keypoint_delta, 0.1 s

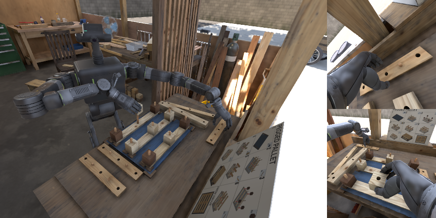R -140 545 780, 37 81 45, 81 -4 -59, 45, tips 15 18 124, 21 78 125, 4 78 126, -13 73 121, -28 73 110. L 404 662 769, 0 100 0, -80 0 60, 60, tips 15 -9 125, 21 -85 126, 4 -85 125, -12 -85 122, -28 -87 109. Base. Camera 726, 3 58 82, 100 -5 0

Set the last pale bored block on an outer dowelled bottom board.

R502506503510504486485506503t502522495i500487498m500491498r501500500l500500500 L500500500504500498496500503t500500500i500500500m500500500r500500500l500500500 B500500500
